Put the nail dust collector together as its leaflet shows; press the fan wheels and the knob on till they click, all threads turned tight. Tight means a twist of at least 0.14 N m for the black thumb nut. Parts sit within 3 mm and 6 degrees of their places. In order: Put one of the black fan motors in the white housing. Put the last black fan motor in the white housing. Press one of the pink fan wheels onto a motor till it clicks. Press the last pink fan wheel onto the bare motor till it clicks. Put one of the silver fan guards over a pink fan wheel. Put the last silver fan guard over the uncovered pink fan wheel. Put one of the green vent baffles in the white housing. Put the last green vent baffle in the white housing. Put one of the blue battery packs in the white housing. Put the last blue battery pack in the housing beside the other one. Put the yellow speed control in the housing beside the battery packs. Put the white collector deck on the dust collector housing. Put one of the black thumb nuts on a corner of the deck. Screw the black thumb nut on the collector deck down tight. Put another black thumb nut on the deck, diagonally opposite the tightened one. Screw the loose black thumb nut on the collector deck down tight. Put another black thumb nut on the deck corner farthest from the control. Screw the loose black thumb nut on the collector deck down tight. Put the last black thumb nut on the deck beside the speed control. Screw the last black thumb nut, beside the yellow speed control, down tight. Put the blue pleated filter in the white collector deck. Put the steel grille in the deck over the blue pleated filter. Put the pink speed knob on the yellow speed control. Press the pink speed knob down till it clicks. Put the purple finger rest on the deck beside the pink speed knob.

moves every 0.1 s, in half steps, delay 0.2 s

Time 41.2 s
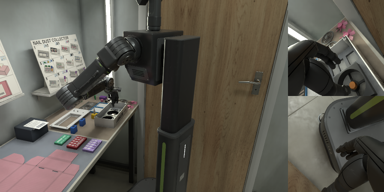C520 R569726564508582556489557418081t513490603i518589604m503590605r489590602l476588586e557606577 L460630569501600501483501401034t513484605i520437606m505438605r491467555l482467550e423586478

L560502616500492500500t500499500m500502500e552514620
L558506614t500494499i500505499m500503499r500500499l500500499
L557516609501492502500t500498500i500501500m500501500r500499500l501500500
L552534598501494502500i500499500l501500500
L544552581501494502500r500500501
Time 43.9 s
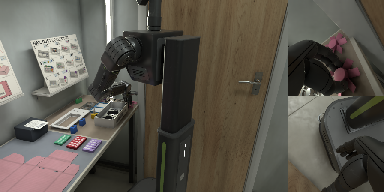C520 R569726564508582556489557418081t513490603i518589604m503590605r489590602l476588586e557606577 L477651605500600500491500400023t513479605i520443606m505443606r492466556l483467550e445590514

Li500502499m501506499
Li499501499m501506499
Lm500507500
Lt500499500
Li500499500m500507499
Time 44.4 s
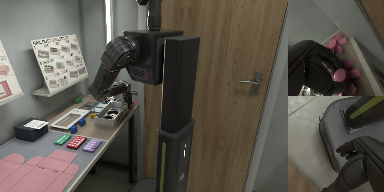C520 R569726564508582556489557418081t513490603i518589604m503590605r489590602l476588586e557606577 L477651605500600500491500400022t513482604i520446605m506447606r492466556l483467550e445590514

Lm500508499
Lm500508499
Li500499501m500508499
L499504496t499492499i500501500m500504498
Lt500487498i499503500m499505497r500500498l500500499
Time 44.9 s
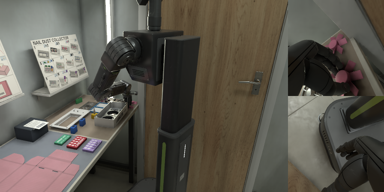C520 R569726564508582556489557418081t513490603i518589604m503590605r489590602l476588586e557606577 L477650605500600501491501400024t513485605i520445605m506452607r492466556l483467550e445590515

Lt500483497i499505499m499506496l500500498
Lt500484497m499507496r500500497
Li500503499l501500498
Lt499487497i500501499r500500498l501500498
hold
Lm500507497r500500498l500500498
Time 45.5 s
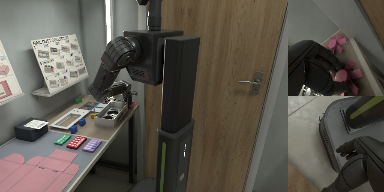C520 R569726564508582556488557418081t513490603i518589604m503590605r489590602l476588586e557606577 L477650605500600500491500400020t514483605i519449604m505451606r492466552l483467547e445590514

hold
Lr500500498l500500498
L499500498
L499480498r500500498l500499498
L499454498
L498418493
L493394486m499508497r500499499l500499499
L482392458500500498500e439476472
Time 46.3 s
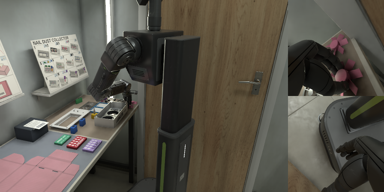C520 R569726564508582556489557418081t513490603i518589604m503590605r489590602l476588586e557606577 L477646605500600500491500400020t514482604i519448604m506450606r492467549l482466544e443589514

L468406430
L453442401500502498500
L444476385t499489498i500503499m500509496r499499499l500499500
L439502375
L438516371499502498500
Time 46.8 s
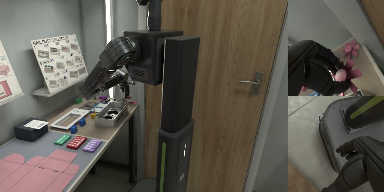C520 R569726564508582556489557418081t513490603i518589604m503590605r489590602l476588586e557606577 L471628594501600501491501400020t513481604i520448604m505450607r492466548l482465543e430586502

L438522369e451482366
L439524371e457472366
L441526374
L442528378499502498500
L449532392
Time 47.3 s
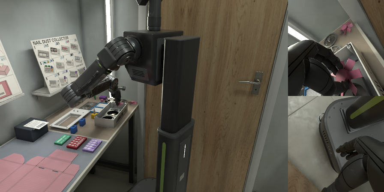C520 R569726564508582556489557419081t513490603i518589604m503590605r489590602l476588586e557606577 L458632568501600501490501401020t513482605i520448604m506450607r491465547l482465543e420583474

L459538409
L472540437
L483540461500500500500t501489498i499502500r500499500
L492528482
hold
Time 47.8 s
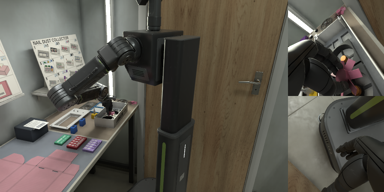C520 R569726564508582556489557419081t513490603i518589604m503590605r489590602l476588586e557606577 L449639548503600501489501401020t513482605i520448604m506450607r491465547l482465543e419578457

hold
L500500498
hold
hold
L500502498501498504500
L501506496503494511500
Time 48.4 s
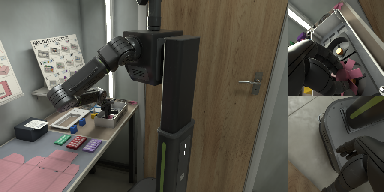C520 R569726564508582556489557419081t513490603i518589604m503590605r489590602l476588586e557606577 L449642547502600501489501401020t514482605i519448605m506450607r491464547l482465543e420578456

L501510496504492516500
L503512497505494512500
L502512499
L502514500
L502514500
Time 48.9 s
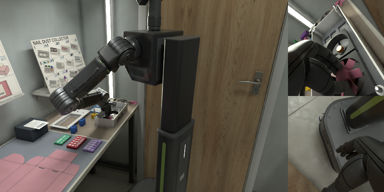C520 R569726564508582556489557419081t513490603i518589604m503590605r489590602l476588586e557606577 L448644547495600504492503400020t514482605i519448605m506450607r491464547l482465543e423581454

L500514500
L500514498
L500512498
L502510499
hold
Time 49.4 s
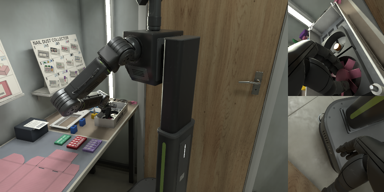C520 R569726564508582556489557419081t513490603i518589604m503590605r489590602l476588586e557606577 L448647547495600504493504400020t514482605i519448605m506450607r491464547l482465543e424582455

hold
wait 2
L500504500
L500508500
L500510498t499488498m499507497
L500514498
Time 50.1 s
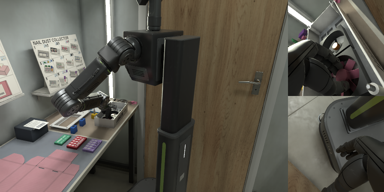C520 R569726564508582556489557419081t513490603i518589604m503590605r489590602l476588586e557606577 L448648547495600504492504400020t514482605i519448605m506451606r491464547l482465543e424583455

L499516498
L499518498
L499522498
L499524498
hold
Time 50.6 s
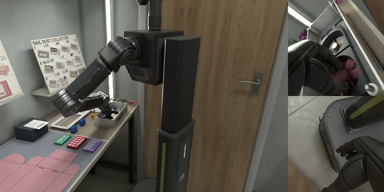C520 R569726564507582556488557419081t513490603i518589604m503590605r489590602l476588586e557606577 L449648547495600505492504400020t513482605i519449604m505451606r491464547l482465543e424583455

L498500500500500500500
hold
hold
hold
hold
Lm500508496
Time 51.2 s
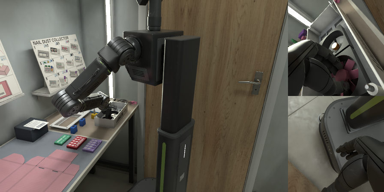C520 R569726564508582556489557419081t513490603i518589604m503590605r489590602l476588586e557606577 L449648547495600504492504400020t514482605i519448605m505451606r491464547l482465543e424583455

L500500500
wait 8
Lt499493499i500501500m499505499
Lt500499500i500501500m500501500
Lt500501500i500499500m500499500
Lt500502500i500498500m500498499
Lt500502500i500497500m500498499
Lt500502500i500496500m500497500
Lt500504500i500495500m500497500
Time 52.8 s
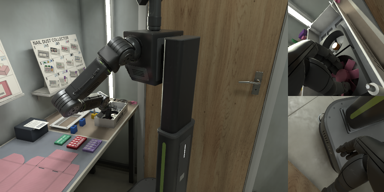C520 R569726564508582556489557419081t513490603i518589604m503590605r489590602l476588586e557606577 L448648547495600504492504400024t514484605i519447605m506448606r491464547l482465543e424583455

Li500495500
hold
Lt500499500
L500490498t500497500
L500474498498500500500i500498501
L500450498t499497500i500500501m500497500r500500501l500500501
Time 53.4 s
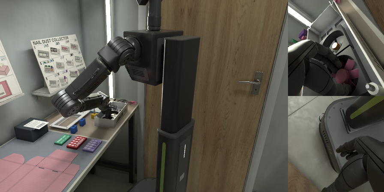C520 R569726564508582556489557419081t513490603i518589604m503590605r489590602l476588586e557606577 L448648547495600505492504400030t514487605i519442604m506446606r491464547l482465543e424583454

L500426498t499496500m500495500r500501504l501502504
L500414498r500501503l500501503
L502418499t499497500r500501505l501502504
L502436499i500499500r500501504l500501503
L502460500r500501504
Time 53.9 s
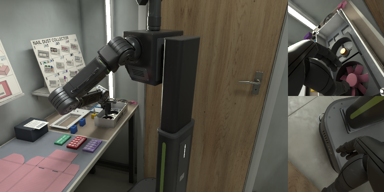C520 R569726564508582556489557419081t513490603i518589604m503590605r489590602l476588586e557606577 L448636547495600504492504400028t514482605i519442605m506441606r491465551l482466546e421578453

Lr500500502
Ll500500501
Lr500500501
L500500498
Ll501500501
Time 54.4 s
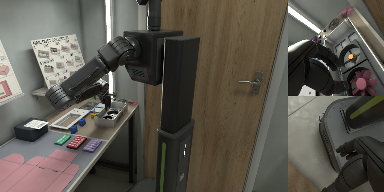C520 R569726564508582556489557419081t513490603i518589604m503590605r489590602l476588586e557606577 L448629547495600504492503400028t513481605i519441605m506441606r491466555l482467549e419577453

B501499492
B503498478
B505496462
B506494449
B507493438
B508493432
